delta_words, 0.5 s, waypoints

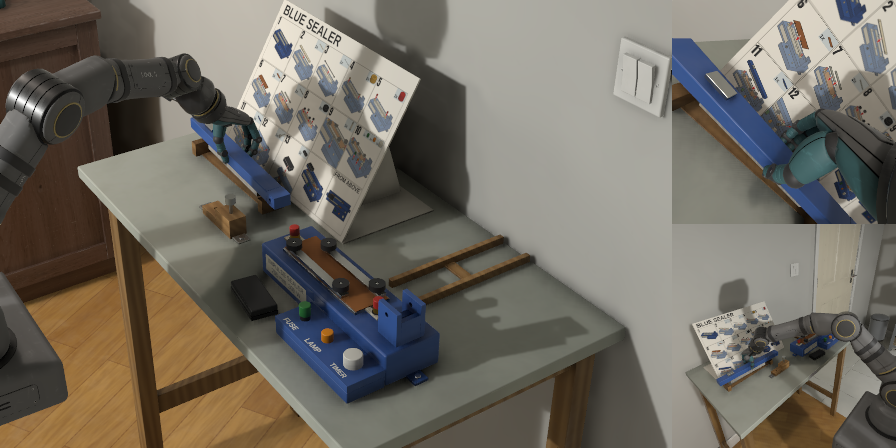R -184 964 1744, 0 100 0, 84 0 55, 26, tips 13 20 105, 17 58 105, 3 58 105. Base. Camera 1018, 0 54 84, 100 0 0

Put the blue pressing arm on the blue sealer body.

R left 3 up 81 near 67 close 15t503533487i500479492m501488496
